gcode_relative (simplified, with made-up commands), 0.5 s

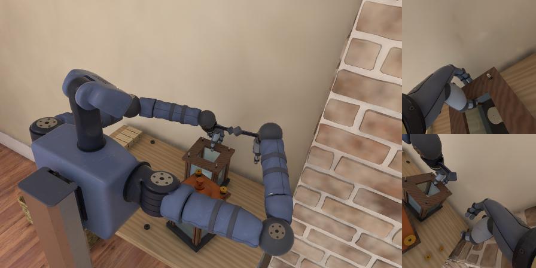R 477 -365 1204, 5 2 -100, 94 33 6, 38, tips 15 21 124, 24 73 126, 6 74 126, -10 40 66, -21 39 59. L 619 -134 1049, -1 0 -100, -100 -6 1, 45, tips 14 -16 125, 23 -76 125, 7 -76 125, -10 -42 57, -21 -39 54. Base. Camera -450 -606 1994, 71 36 -61, 51 -86 7

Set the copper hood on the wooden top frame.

T1 G91 G1 X0.0 Y0.0 Z0.0 A0.0 B0.0 C0.0 S37.9
T2 G91 G1 X0.0 Y0.0 Z0.0 A0.0 B0.0 C0.0 S60.3
T2 M100 (thumb) 1.0 6.3 -0.6
T2 M100 (index) 0.0 -7.9 0.0
T2 M100 (middle) 0.0 -7.9 0.1
T2 M100 (ring) 0.3 3.2 6.4
T2 M100 (little) -0.5 0.7 3.3
